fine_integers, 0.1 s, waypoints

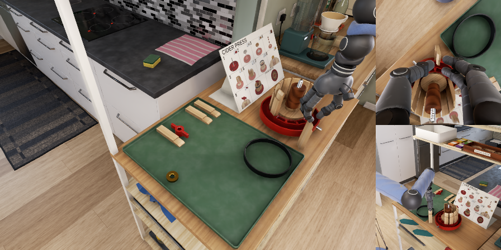R 596 -418 175, 6 2 -100, 47 88 5, 17, tips 0 -21 177, 15 19 178, -15 19 178. Base. Camera 295 296 736, 61 -38 -69, -53 -85 -1
59564,-41816,17511,7492,29904,525,1733,0,-2080,17655,1517,1915,17800,-1517,1892,17800,0,0,0

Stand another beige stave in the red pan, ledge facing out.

59678,-41440,17001,8166,30319,-3,1789,0,-2134,17700,1517,1951,17813,-1517,1915,17811,15,4,11
